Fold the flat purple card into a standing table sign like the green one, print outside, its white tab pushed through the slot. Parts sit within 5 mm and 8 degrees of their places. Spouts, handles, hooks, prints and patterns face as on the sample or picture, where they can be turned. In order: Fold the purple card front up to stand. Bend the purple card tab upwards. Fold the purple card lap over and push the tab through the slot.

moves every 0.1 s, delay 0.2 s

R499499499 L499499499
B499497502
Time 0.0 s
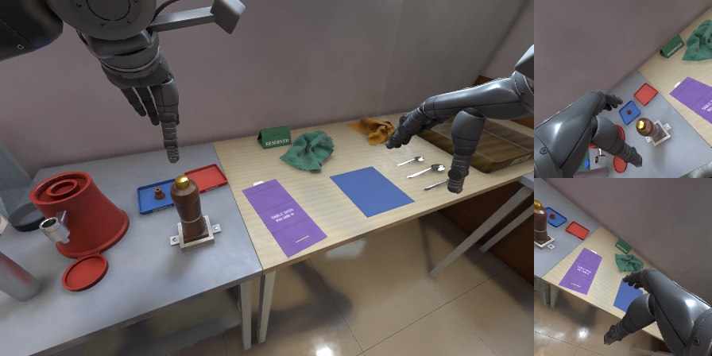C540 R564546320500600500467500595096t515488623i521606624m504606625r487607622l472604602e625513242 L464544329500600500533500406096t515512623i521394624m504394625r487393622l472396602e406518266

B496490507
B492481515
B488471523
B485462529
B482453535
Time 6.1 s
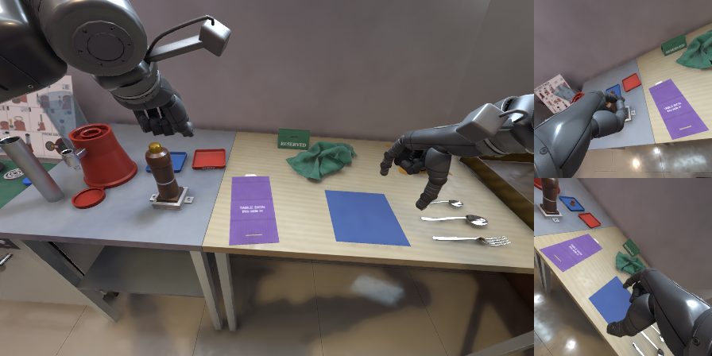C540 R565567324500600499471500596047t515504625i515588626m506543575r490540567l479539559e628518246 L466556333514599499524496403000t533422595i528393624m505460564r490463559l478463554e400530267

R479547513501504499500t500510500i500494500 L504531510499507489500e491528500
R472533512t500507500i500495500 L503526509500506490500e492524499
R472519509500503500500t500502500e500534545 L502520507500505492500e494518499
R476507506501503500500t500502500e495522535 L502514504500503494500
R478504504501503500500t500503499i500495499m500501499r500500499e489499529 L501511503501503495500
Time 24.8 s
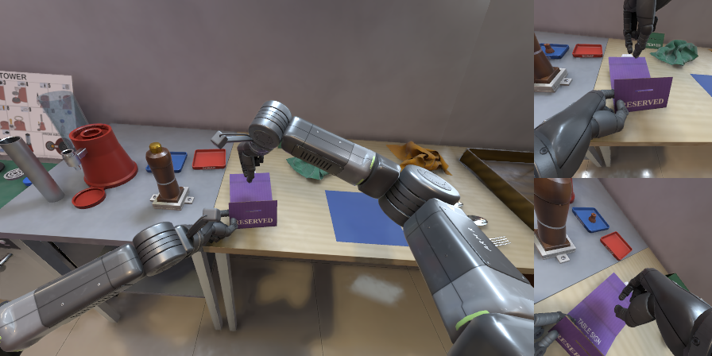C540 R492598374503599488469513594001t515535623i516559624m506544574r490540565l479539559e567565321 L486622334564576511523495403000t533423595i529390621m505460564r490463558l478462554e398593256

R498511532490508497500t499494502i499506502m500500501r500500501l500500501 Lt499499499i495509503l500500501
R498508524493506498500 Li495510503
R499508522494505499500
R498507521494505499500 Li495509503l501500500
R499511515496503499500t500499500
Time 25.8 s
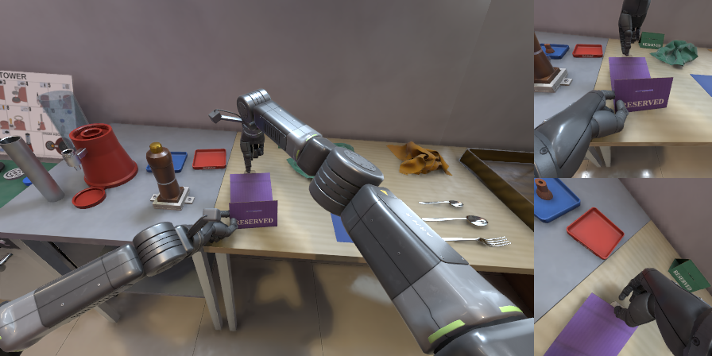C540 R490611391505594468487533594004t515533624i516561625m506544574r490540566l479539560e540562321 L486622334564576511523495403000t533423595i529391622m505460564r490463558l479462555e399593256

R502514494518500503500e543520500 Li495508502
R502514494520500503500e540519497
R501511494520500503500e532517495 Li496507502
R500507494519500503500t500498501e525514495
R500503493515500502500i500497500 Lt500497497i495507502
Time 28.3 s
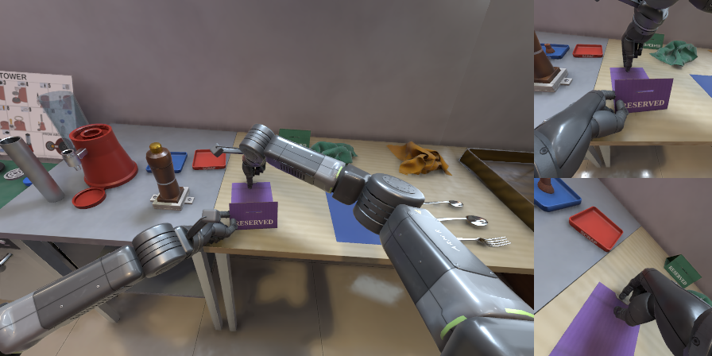C540 R492618384501600494489506599000t515532625i517551623m507544574r490540566l479539560e562572321 L486622334564576511522495403000t533422594i529392622m505460564r490463558l478463554e398593256

Ri498510503 Li495503501
R500499499499500500500i498510503 Ll500499500
Ri499509502
R501500500i499508502
Ll500500501
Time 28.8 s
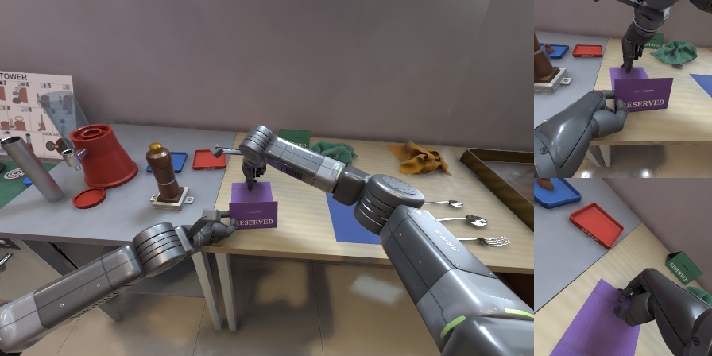C540 R492619384501599490489510599003t515532625i516557624m506544574r490540566l479539560e561572321 L486622334564576510522495403000t533422594i529391622m505460564r490463558l478462554e398593256

Ri499507502 Li494503501
R500501500
R495499497505500500500i498507501 Lt499499499
R490497494510501501500i498507501e504500500
R485497495512500501500
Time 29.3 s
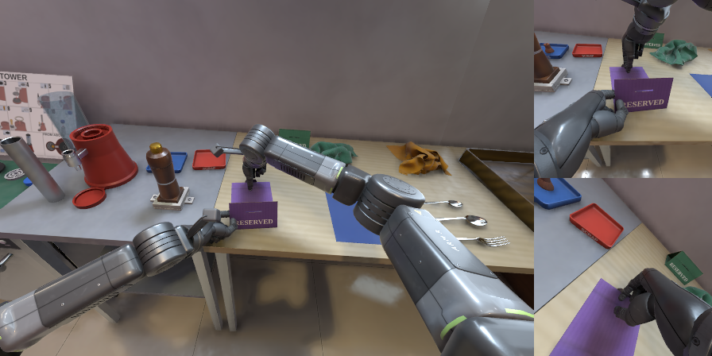C540 R492619384501600492489508599005t515532625i515561626m506544574r490540566l479539560e561572321 L486622334564576510522494403000t533422594i529390621m505460564r490463558l478462554e398593257

R484497500510500501500
R488498508506500501500i500497500 Lt500499500
R494499514i501496499
R504499516500500500500 Ll500501500
R511500513498500500500
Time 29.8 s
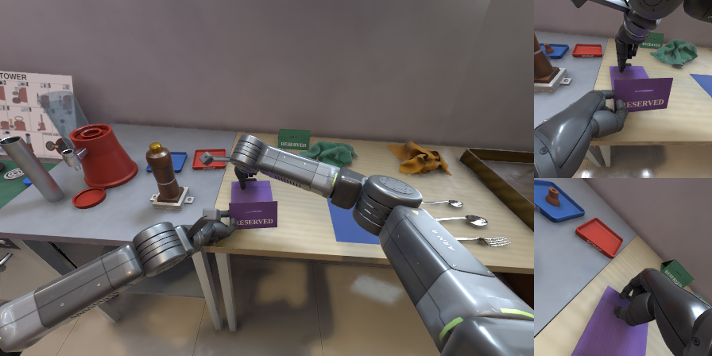C540 R486618386499600505490495599006t515532625i515563626m507544574r490540566l479539560e559573321 L486622334564576510522494403000t532421594i529390621m505460564r490463558l478462554e398593256

R517500508i500499500
R518500502500500500500
R513501496503500500500 Li495503501
R506502493505500500500 Lt499500500
R502502492507500500500 Lt500501500l500499500
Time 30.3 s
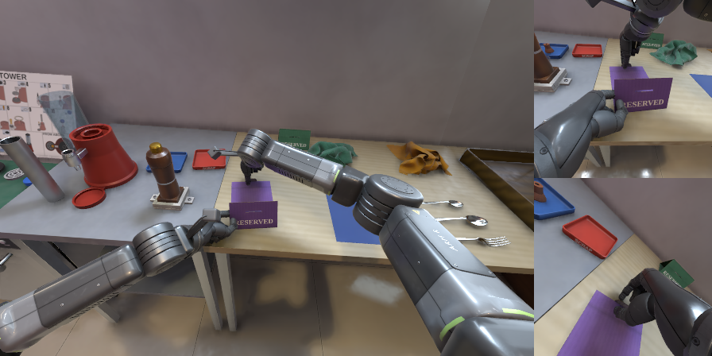C540 R492618389500600505490495599005t515532625i516561625m507544574r490540566l479539560e563573320 L486622334564576510522494403000t533421594i529390621m505460564r490463558l478463554e398593256

R501500491507500500500
R501499491499500500500
R501499492489500499500 Li495502502
R500500495483500499500 Lt500500501
R500501497483500498500e485490504 Ll501500501
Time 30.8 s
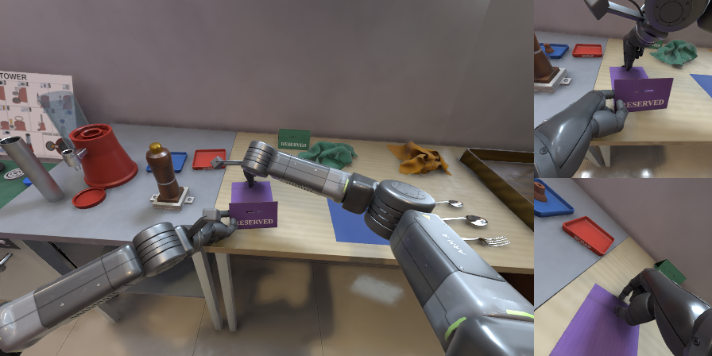C540 R493618386499600509490491599004t515534624i515563626m507544574r490540566l479539560e566574320 L486622334564576510522494403000t533422594i529391621m505460564r490463558l478462554e398593256

R500502498488500499500i500496499 Li495504501
Li495505501
Ri500495499 Lt500499500i495504501
Li495501500
Ri501494499 Li495502500
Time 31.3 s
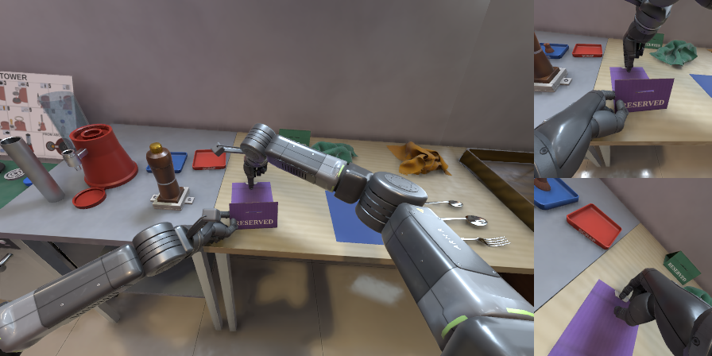C540 R493618385501600490490510599006t514533625i515564626m507544574r490540566l479539560e562571321 L486622334564576510522494403000t533422594i529390622m505460564r490463559l479462555e398593256

R498499498498500499500t500496500i500499499 Ll499500500
R492492497495500499500t501492500i500504499 Lt500499501
R486485499493500499500i500506499 Li495502501
R482481506491500499500i499507500 Li495503501
R484487510490500499500i500504500
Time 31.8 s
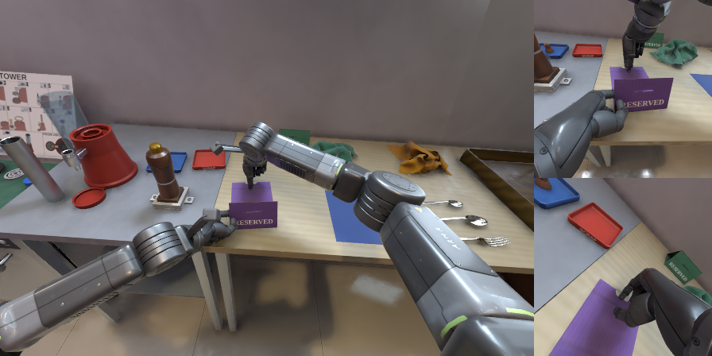C540 R490616384502599485490515598013t515526625i515565625m507544574r490540566l479539560e557569322 L486622334564576510522494403000t533421594i529390621m505460564r490463558l478462554e398593256

R490497513490500499500 Lt499501501
R497506510492500499500 Li495503502
R500511505495500499500
R501511498498500500500
R502507494 Lt500500499l501500500
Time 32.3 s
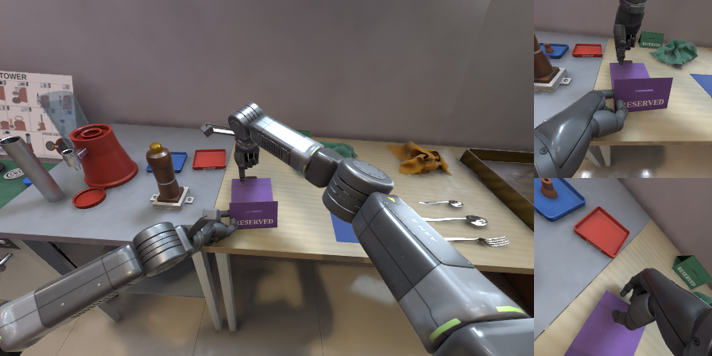C540 R486614388503596471490530595017t515525625i515569625m507544574r490540566l479539560e542565321 L486622334564576510522494403000t532422595i529390621m505460564r490463558l478462554e399593256

R502501490 Li495503501
R502495488501500500500
R502485486502500500500
R505469484502500500500
R506457478503500500500i500499501e525485504 Lt500499498i495503501
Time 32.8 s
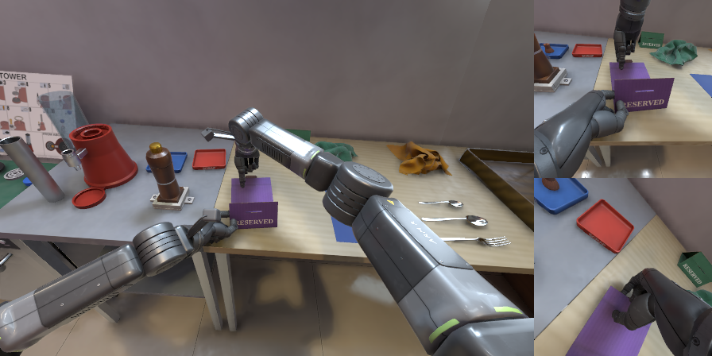C540 R487615383503596471490529595017t515525625i515570625m507544574r490540566l479539560e547567322 L486622334564576510522494403000t532423595i529390621m505460564r490463558l479462554e398593256

R506454469503500500500e528485502
R505459459504500501500e529488501 Lt501498498i495504501
R505468451504500501500e528493499 Ll499500501
R504476463505500500500
R500482497505500500500i500499499
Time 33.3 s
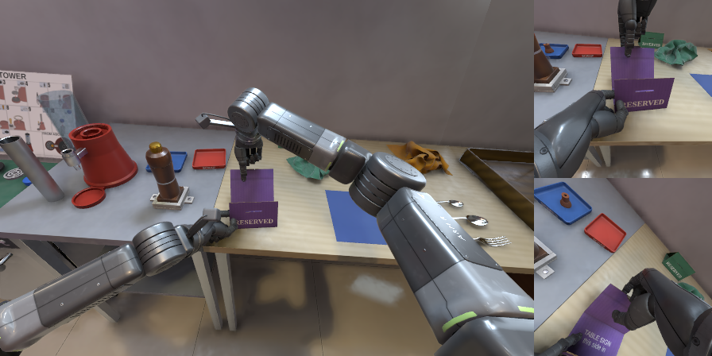C540 R489596367502598478490522597017t515525625i515570626m507544574r490540566l479539560e561561322 L486622334564576510522494403000t533422594i529389621m505460564r490463558l478462554e398592256

R496489532i499499499 Li495505502
R494498551501500500500
R495508554 Lt499500500
R495517551 Li495506502
R496524544 Ll501500500
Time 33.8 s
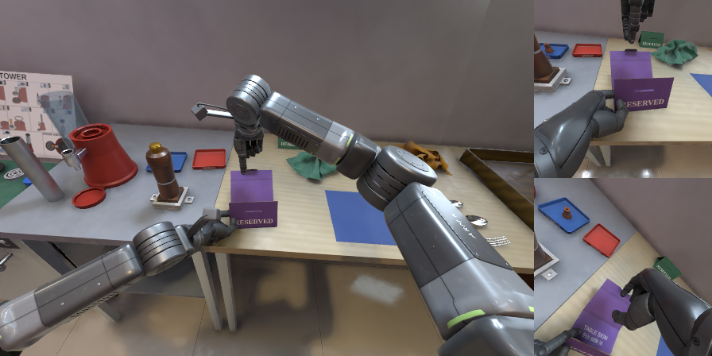C540 R488592379502598482490518598017t515525625i515569625m507544574r490540566l479539560e555558323 L486622334564576510522494403000t533422594i529389621m505460564r490463558l478463555e399592256

R497528535
R498525523
R499515511
hold
hold
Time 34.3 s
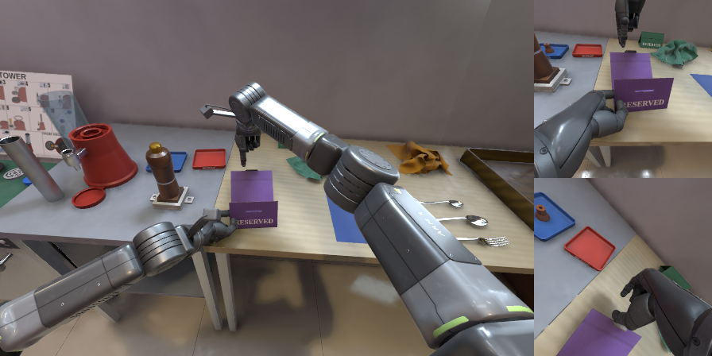C540 R487603394502598482490518598017t515525625i515569625m507544574r490540566l479539560e542560322 L486622334564576510522494403000t533422594i529390621m505460564r490463558l479463554e399592256

Lt500499500i495506502
hold
R500506498 Ll499500500
R500511495
R501507490
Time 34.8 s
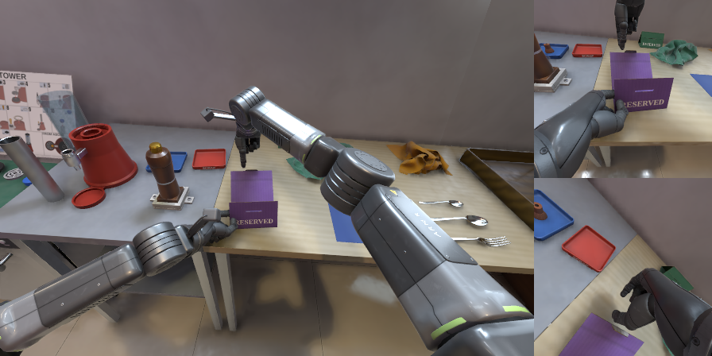C540 R486603395502598483490517598017t515525625i515569625m507544574r490540566l479539560e543560322 L486622334564576510522494403000t533422594i529390621m505460564r490463558l479463554e399592256

R502496485e517501501
R503482476502500501500e526496503
R504473466503500501500t499498500
R505473457503500500500
R505478453503500500500t499496500 Ll501500500
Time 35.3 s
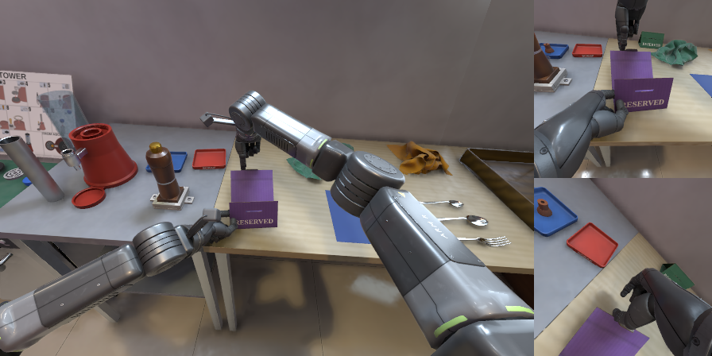C540 R487600385501599485490515598015t515527624i515569625m507544574r490540566l479539560e553561323 L486622334564576510522494403000t533422594i529390621m505460564r490463558l478463554e399593256

R504486450503500500500 Lt499500500i495507503
R505494450503500500500
R505501450503500500500t500498500e521506497
R505507452503500500500e518506497 Ll500500501
R503510463502500500500t500499500 Lt500500499i495506502
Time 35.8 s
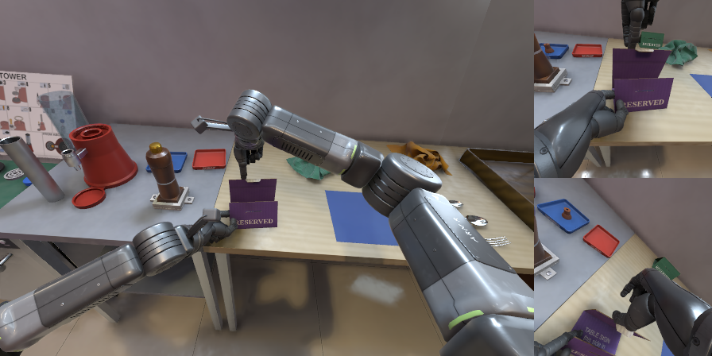C540 R490595363501600492490508599018t515524624i515569625m507544574r490540566l479539560e566562322 L486622334564576510522494403000t532422595i529390622m505460564r490463558l479463554e398593256

R502509478502500500500
R500508490502500500500
R500509495502500500500t500499500
R500510499502500500500
R500510501502500500500t501499501
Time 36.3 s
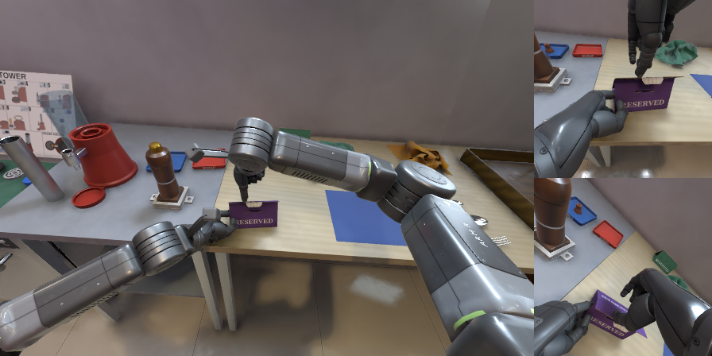C540 R490598352501600496490504599017t514524624i515569625m507544574r490540566l479539560e570565321 L486622334564576510522494403000t532423594i529390622m505460564r490463559l479463555e398592256

R500508503502500500500
R500507505502500500500
R500504504502500500500 Li495506501l499500500
hold
hold
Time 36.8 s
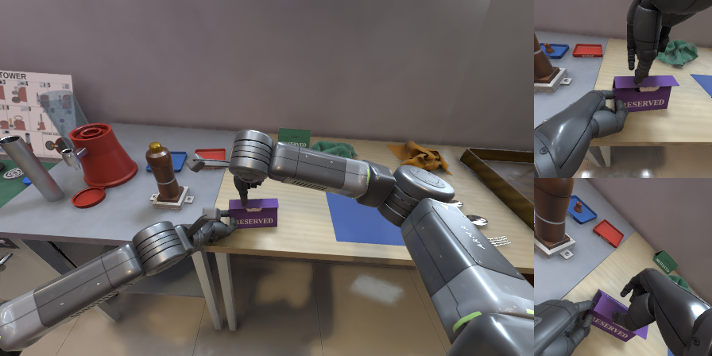C540 R490602353500600500490501600020t515522625i515569625m507544574r490540566l479539560e570567320 L486622334564576510523494403000t532422594i529390621m505460564r490463559l478463555e398592256

Rt501503499 Li494506502l500499500
Li494507502
R500501500t501504499 Li494507503
R500502501
Rt501504499
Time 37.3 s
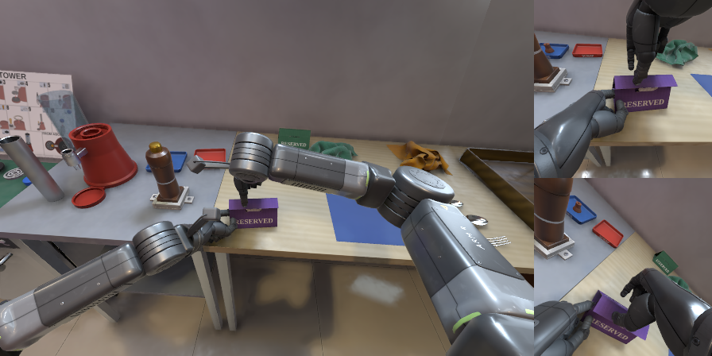C540 R490602353501600500490500600019t515522625i515569625m507544574r490540566l479539560e570567320 L486622334564576510522494403000t532422594i529390621m505460564r490463558l478462554e398592256

R500501500t501505499 Ll501500501
hold
Rt501505500
Li494506502
hold
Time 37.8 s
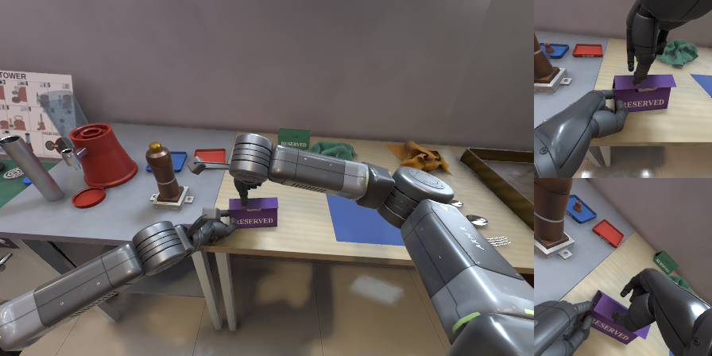C540 R490603354501600500490500600018t515524624i515569625m507544574r490540566l479539560e570567320 L486622334564576510523494403000t532422594i529391621m505460564r490463559l479462554e398592256

Ll500501501
hold
R500500501 Ll499500500
R500501501 Ll499500500
R500502501
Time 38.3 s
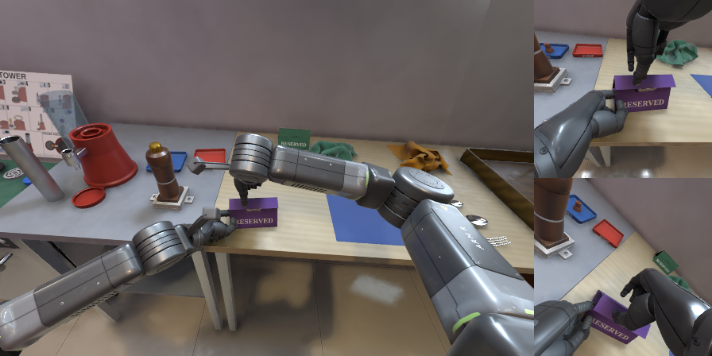C540 R490603354501600500490500600017t515524625i515569625m507544574r490540566l479539560e571567320 L486622334564576510523494403000t532422594i529391621m505460564r490463559l479463555e398592256

R500503500 Li493506502
R500503500t501504499
hold
hold
Li493505502
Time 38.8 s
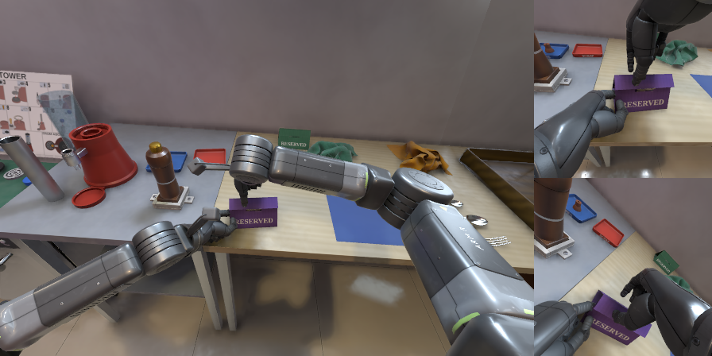C540 R490604354501600500490500600016t515525624i515569625m507544574r490540566l479539560e571568320 L486622334565576510522494403000t532422594i529391621m505460564r490463559l478463555e398592256

hold
Ll501499500
Rt500502500
R500500501
hold
R500501500
hold
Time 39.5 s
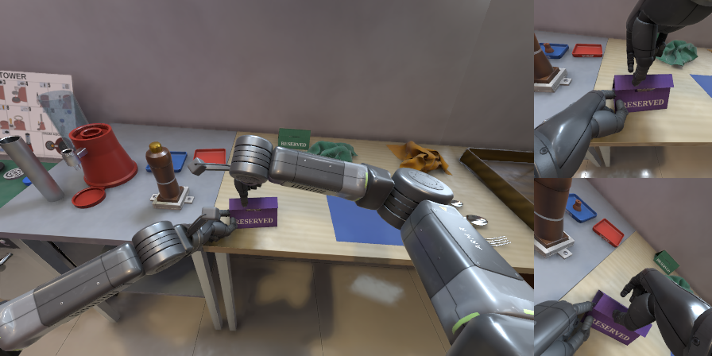C540 R490604354501600500490500600017t515525624i515569625m507544574r490540566l479539560e571568320 L486622334565576510522494403000t532422594i529391622m505460564r490463559l479462554e398592256

hold
R500501500t501502500 Li493504501l499500501
hold
Ll499501501
hold
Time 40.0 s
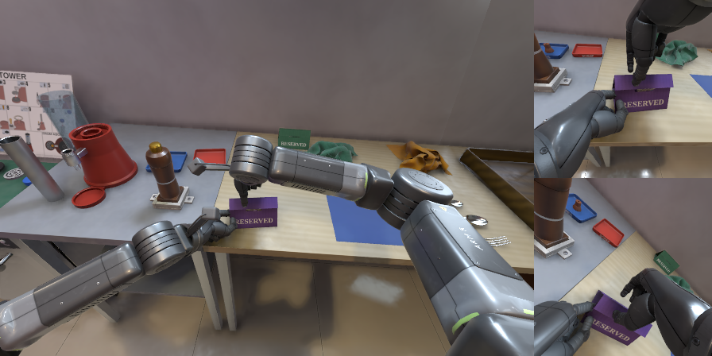C540 R490604354501600500490500600017t515525624i515569625m507544574r490540566l479539560e570568320 L486622334565576510522494403000t532422594i529390621m505460564r490463559l478462554e398592256

hold
hold
hold
R500503498 Ll501499500
R500505497
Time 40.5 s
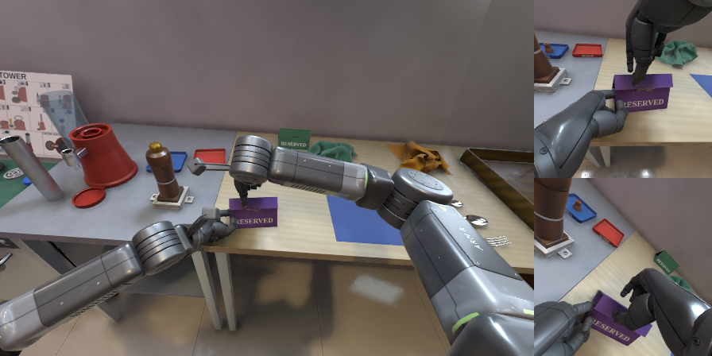C540 R490604354501600500490500600017t515525624i515569625m507544574r490540566l479539560e570568320 L486622334565576510522494403000t532422594i529390621m505460564r490463559l478463555e398592256

R500507496
R501507496t501501500
R501506496
R500505497
R500505499t500499500 Ll500500499
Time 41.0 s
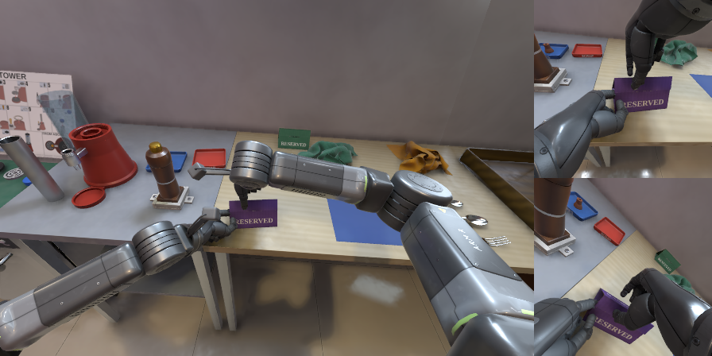C540 R490606353500600500490500600015t515527624i515569625m507544574r490540566l479539560e571569320 L486622334564576510522494403000t532422594i529390621m505460564r490463559l479462555e398592256

R500505500t500498500
R500506500t500497501
R500506500t501497501 Li494504502
hold
Rt501497501
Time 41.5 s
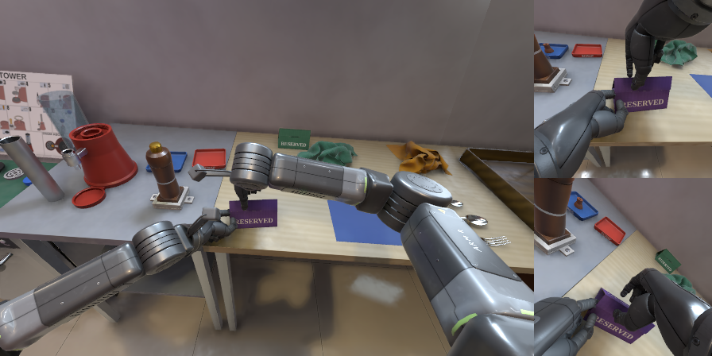C540 R490607353500600500490500600015t514526624i515569625m507544574r490540566l479539560e571570320 L486622334565576510522494403000t532422594i529390621m505460564r490463558l478462554e398592257

Ll500500501
hold
Rt502496502
Rt501497501i501496500
hold
Ri500496500
Ri500496500 Ll499501501
Ri500496500
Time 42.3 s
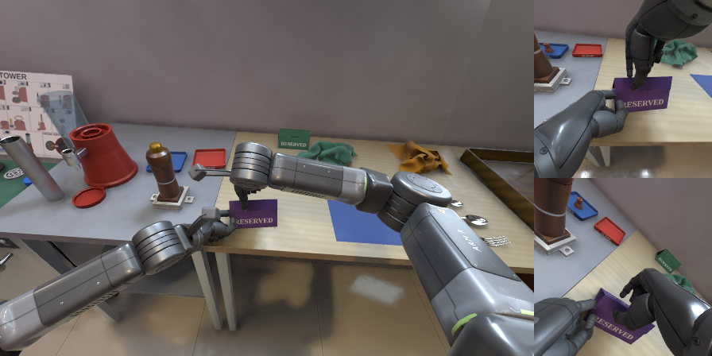C540 R490607353500600500490500600014t515525624i515565625m507544574r490540566l479539560e571570320 L486622334565576510522494403000t532422594i529390622m505460564r490463558l478462554e398592257

Ri500496500
Ri500496500
Ri500496500
Ri501495500 Ll500499500
Ri501495500
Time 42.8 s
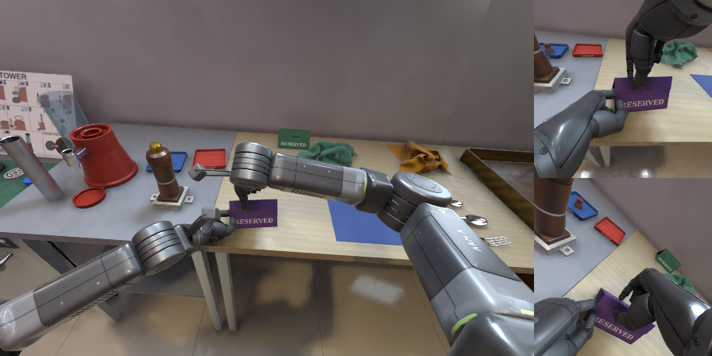C540 R490607353500600500490500600011t514525624i516559625m507544574r490540566l479539560e571570320 L486622334565576510522494403000t532422594i529390622m505460564r490463558l478463555e398592257

Ri501495500
Ri500495500 Ll501499500
Rt501506499i501493497m500500499r500500499l500500499
Rm500500498r500500498l500500498
Rm500500497r500500497
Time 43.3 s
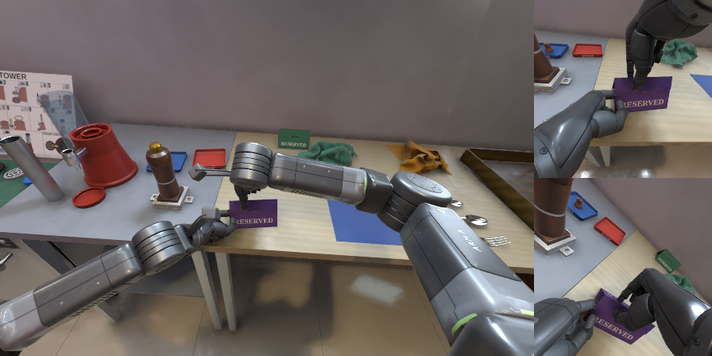C540 R490607353500600500490500600008t514526624i516554626m507544574r490540566l479539559e571570320 L486622334565576510522494403000t532422594i529390622m505460564r490463558l479462554e398592257

Rl500500498 Li494504501
Ll500501500
hold
hold
R504488500t501502500i501497499
R508472500t500499500i500499500e507485501
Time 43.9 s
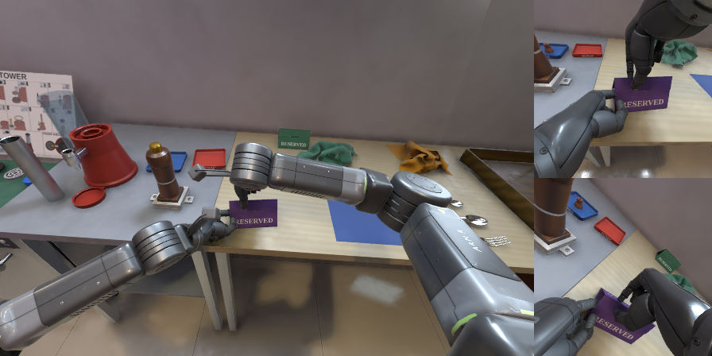C540 R490607353500600500490500600008t514527623i516555625m507544571r490540563l478539557e571570320 L486622334564576510522494403000t532422594i529390621m505460564r490463558l478463554e398592257

R518463502i499501500e515479500
R527465502t499493501i498512501m500500501r500500501l500500501
R533470502t500488501i499519501m500500502r500500502l500500502
R532472502t500484501i499522500
R521481501t501482500i500521500m500500502r500500502
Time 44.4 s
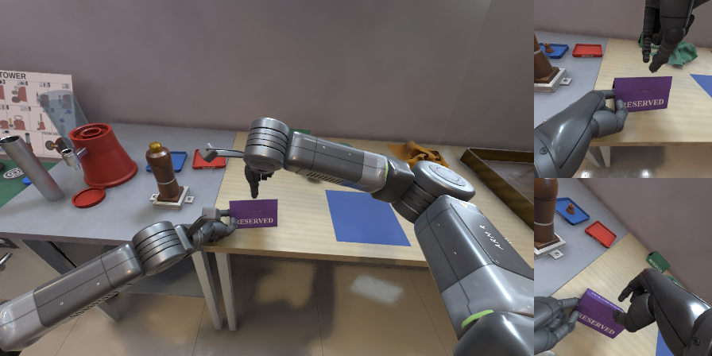C540 R502591354500600500491500600022t515519624i515568626m507544573r490540564l478539558e579562319 L486622334564576510522494403000t532422594i529390621m505460564r490463558l478463554e398592256

Rt501481500i500519500l501500501 Ll500500501
R501499500t501484500i500518500
Rt500484498i500517499 Ll499499501
Ri500515498
hold
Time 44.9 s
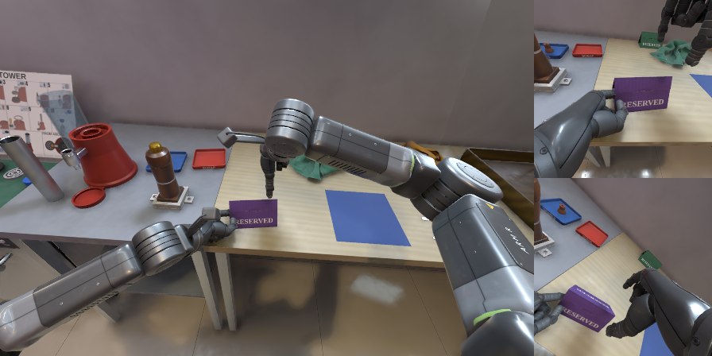C540 R505588355500600500490500600065t515492624i515599625m507544574r490540566l479539560e583560317 L486622334564576510522494403000t532422594i529390621m505460564r490463558l478462555e398592256

hold
Rt500499500
R499500500 Ll501500500
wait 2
Li494504502
hold
R500499499
hold
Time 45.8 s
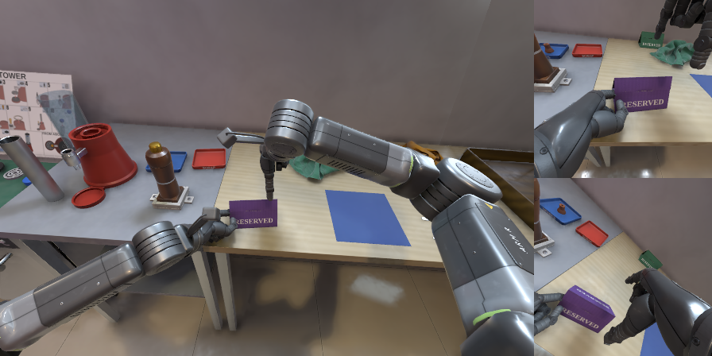C540 R505588355501600500490500600072t515488623i515606624m507544574r490540566l479539560e583560318 L486622334565576510522494403000t532422594i529391622m505460564r490463558l478462555e398592256

Ll500501500
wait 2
L500502499
L500497500e500492505
L500495501i494503501
L498494500
L491493499i497501500
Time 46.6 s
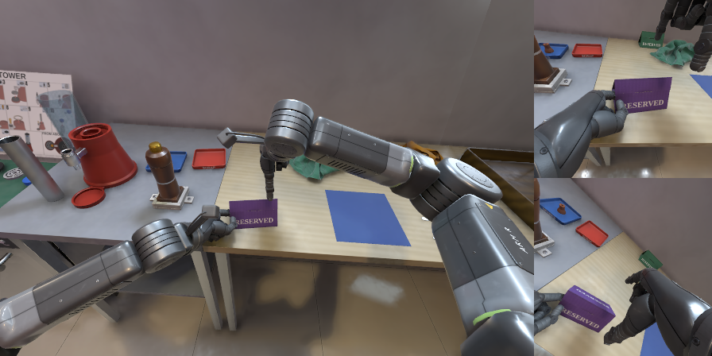C540 R505588355500600500490500600072t515488623i515606624m507544574r490540566l479539560e583560317 L486621334564576509522493403000t532422594i525392623m505460564r490463558l478463555e398591257

L482491497
L470487495i504497499
L462484493i506497499
L461479490
L467478488e476481481
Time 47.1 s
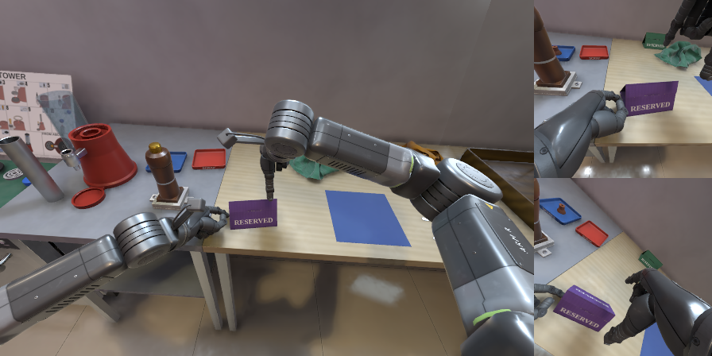C540 R505588354500600500490500600072t515488623i515606624m507544574r490540566l479539560e583560317 L475616333564576508523492403000t532422594i526391622m505460564r490463558l478463555e391586252

L480483491e484485488
hold
Lt500500501
hold
hold
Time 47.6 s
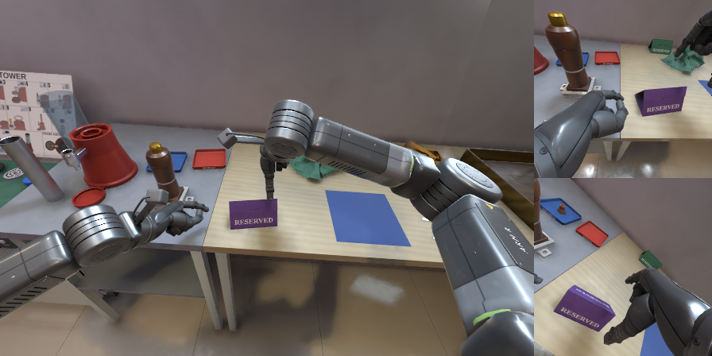C540 R505588355501600500490500600072t515488623i515606624m507544574r490540566l479539560e583560317 L467610330564576508523491403000t532422594i528391622m505460564r490463558l478463555e384581247

hold
hold
hold
hold
hold
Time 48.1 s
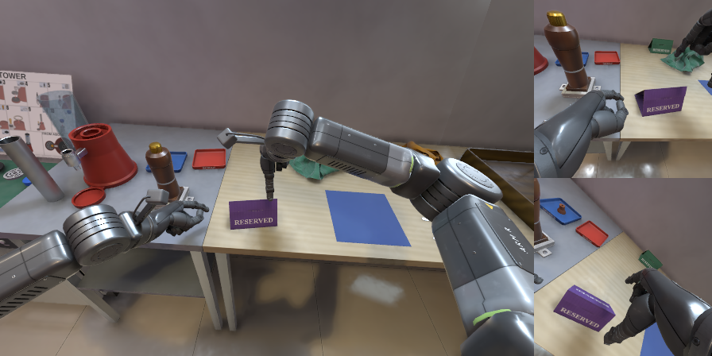C540 R505588355501600500490500600072t515488623i515606624m507544574r490540566l479539560e583560317 L467610330564576508523491403000t532422595i528391622m505460564r490463558l478463555e385581247

hold
hold
hold
hold
hold
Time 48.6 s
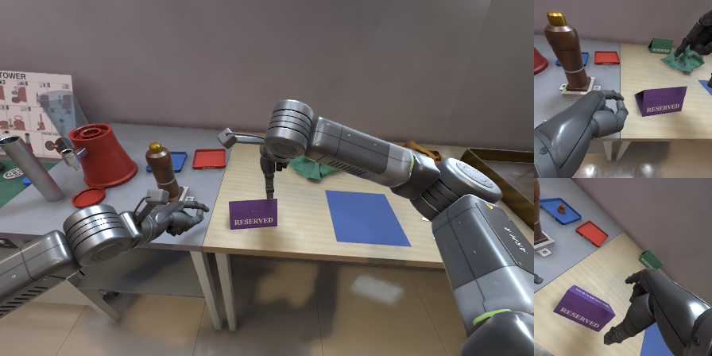C540 R505588355501600500490500600072t515488623i515606624m507544574r490540566l479539560e583560317 L467610330564576508523491403000t532422595i528391622m505460564r490463558l478463555e385581247

done
